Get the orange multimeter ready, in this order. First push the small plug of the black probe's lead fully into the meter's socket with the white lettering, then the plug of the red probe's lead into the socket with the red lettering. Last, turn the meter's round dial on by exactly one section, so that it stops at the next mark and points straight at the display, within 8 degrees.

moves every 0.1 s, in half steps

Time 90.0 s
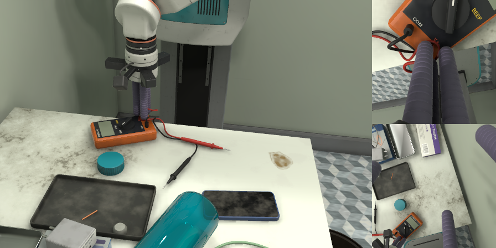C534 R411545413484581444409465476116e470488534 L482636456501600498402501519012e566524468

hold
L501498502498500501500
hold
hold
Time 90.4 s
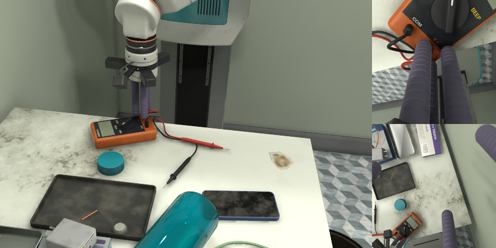C534 R411545413484581444409465476116e470488534 L482636456501600498402501520015e566524468

hold
L501490502
L501478502
L501464502
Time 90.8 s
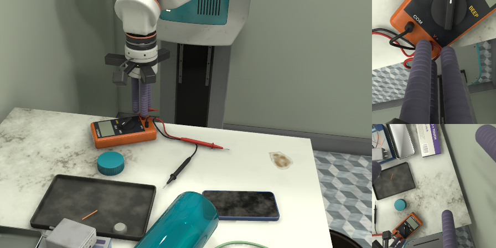C534 R411545413484581444409466476116e470488534 L482633456501600498402501520015e567523469

L503456501e514490507
L503448501e517488508
L501448502502500499515
L501452502
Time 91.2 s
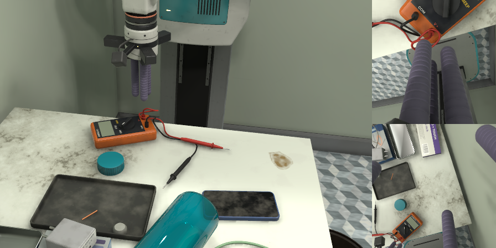C534 R411544413484581444409465476116e470488534 L482622456501600498402501520015e570519472

L501464502500500500500
L501480502
L501492502
hold
hold
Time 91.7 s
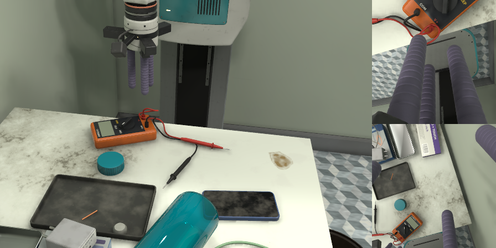C534 R411545413484581444409465476116e470488534 L482619456501600498402501520030e571517474

hold
hold
L497506497500506500503
L491512489500514500500
L483520482500516500500e488536475
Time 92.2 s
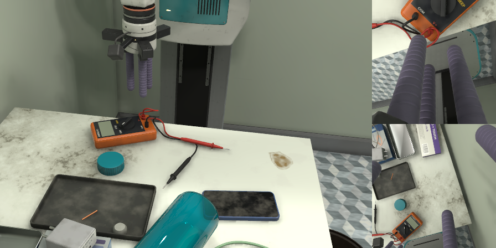C534 R411544413484581444409465476116e470488534 L481620455501600498403501525032e570518472

L478524477503516501500e485540472
L478528475503518501500e479538474
L478526477500518500503e478536477
L483522482498516501500
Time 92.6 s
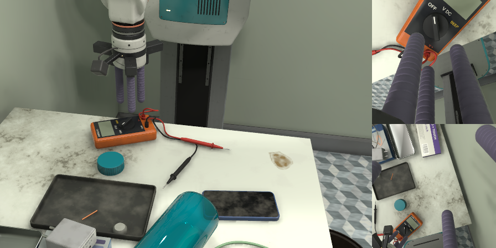C534 R411545413484581444409465476116e470488534 L476626449501600500407501538036e565527467

L488514488498514501500
L494506496500510500500
L499500498
hold
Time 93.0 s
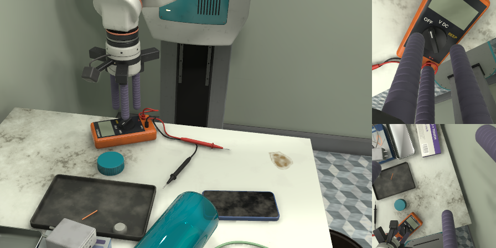C534 R410545413484581444409465476116e470488535 L474629447501600500410501544036e563529465

hold
L497512503501500502490
L495528504
L497532503
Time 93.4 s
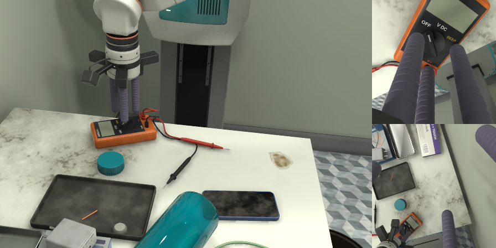C534 R411545413484581444409465476116e470488534 L473632448500600500410500544035e563531464

L499524503e494518492
L502514504e499514494
L503506501498500501500e500508496
L503502501e498506496
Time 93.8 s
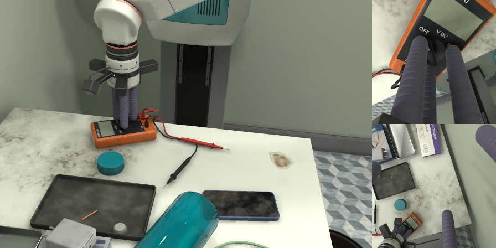C534 R410545413484581444409465476116e470488534 L473636448500600500410500544026e562533463

hold
hold
L501498502500500500485
hold
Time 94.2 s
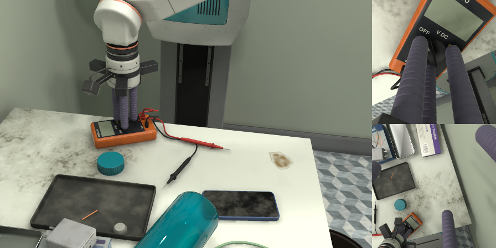C534 R410545413484581444409466476116e470488534 L473636448500600500410500544022e562533463

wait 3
L501498502500500500495
L501498502500500500504
hold
hold
L501498502500512500500
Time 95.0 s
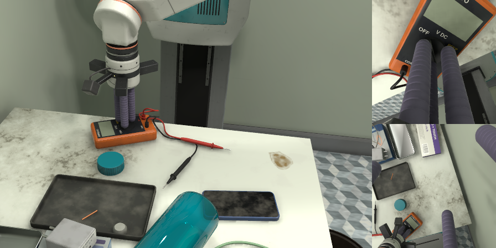C534 R411545413484581444409466476116e470488534 L473636448500600500411500545015e562533463

L501498502500526500500
L503498501500532500500
L503498503500536500500e512524488
L503498503500536500500
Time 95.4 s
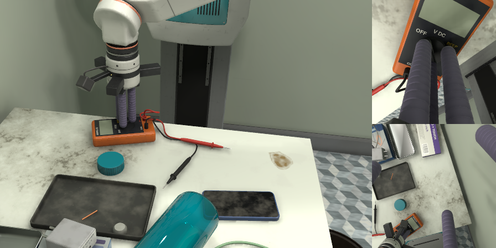C534 R410545413484581444409466476116e470488534 L473636448500600500425500567015e563536462

L503498503500536500500
L502498504500538500500
L502498504500538500500e508522490
L503498501500536500500
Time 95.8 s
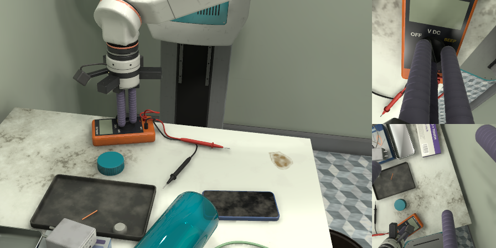C534 R410545413484581444409466476116e470488535 L473636448500600500447500585015e565540460

L503498501500534500500e508524490
L502498504500532500500
L502498504500526500500
L501498502500514500500
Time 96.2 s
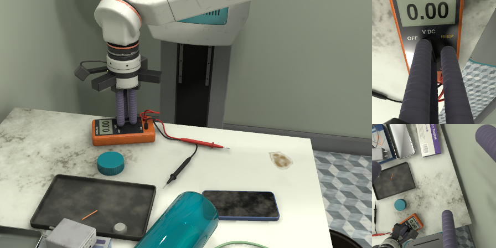C534 R411545413484581444409466476116e470488534 L473636448500600500467500594015e567543458

hold
hold
L503498501500500500510
L503498501500500500507
hold
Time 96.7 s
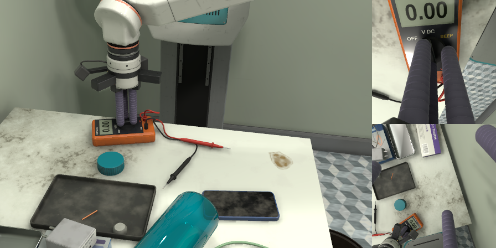C534 R410545413484581444409465476116e470488534 L473636448500600500468500595023e567544458

hold
L501496502
L501486502
L501474502500500500504
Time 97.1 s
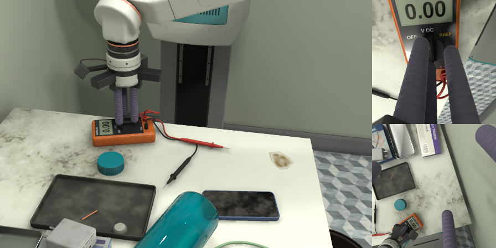C534 R410545413484581444409466476116e470488534 L473634448500600500468500595022e567543459

L502460504e504488505
L501452502498500501524e507486506
L501456502
L503468501
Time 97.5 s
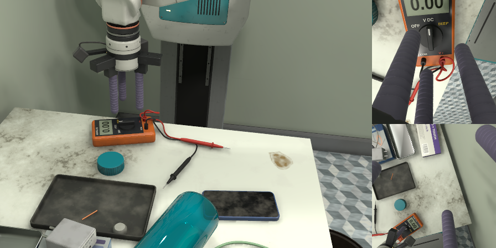C534 R411545413484581444409465476116e470488534 L474625448500600499468501595046e568539460

L501482502
hold
L501498502
hold
L503494501500500500506
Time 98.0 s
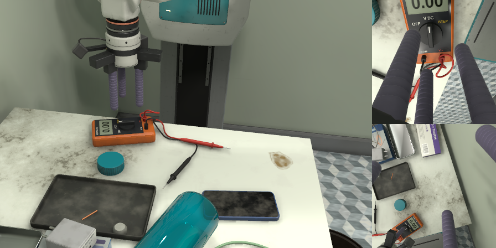C534 R410545413484581444409465476116e470488534 L473624448500600499468500595046e568537461

L503472503493500508500
L505448506485500516512e543476511
L516434517482500517500e558470517
L529432529483500516505e570466523
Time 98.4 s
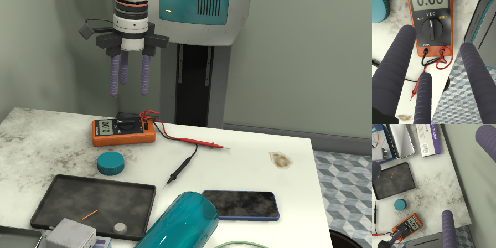C534 R410545413484581444409466476116e470488535 L475615450491599490467506594058e577532463

L538438540483500516500e579468528
L544450544482500517506
L541464541482500517500
L530476532485500516500
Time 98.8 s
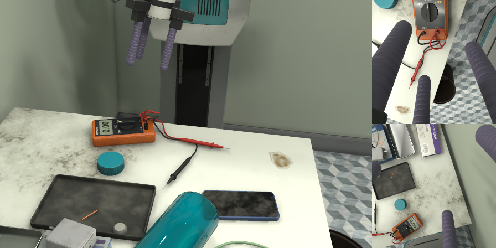C534 R411544413484581444409466476116e470488534 L484604458478595476466515593069e594525471

L515488519492500510500
L505496506
hold
hold
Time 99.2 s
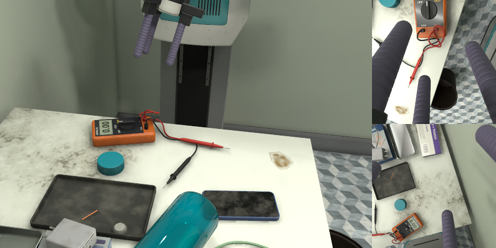C534 R411545413484581444409465476116e470488534 L486602460473592473465517592069e599525473

hold
hold
hold
hold
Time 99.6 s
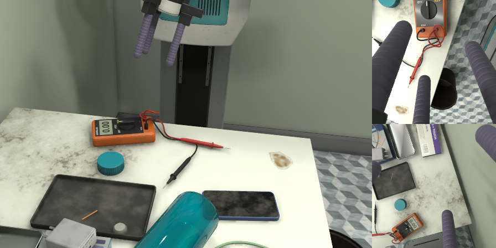C534 R411544413484581444409465476116e470488534 L486602460473593473465517592069e599525473

hold
hold
hold
hold
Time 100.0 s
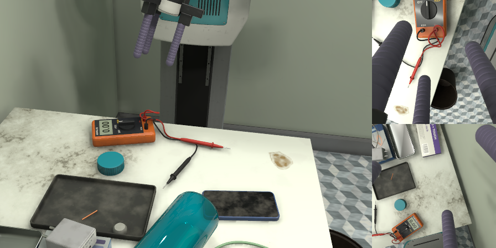C534 R411545413484581444409465476116e470488534 L486602460473593473465517592069e599525472

hold
hold
hold
hold
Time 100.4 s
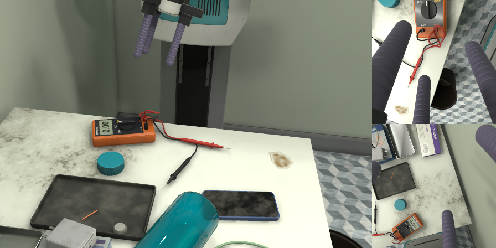C534 R411545413484581444409465476116e470488534 L486602460473593473465517592069e599525472

done
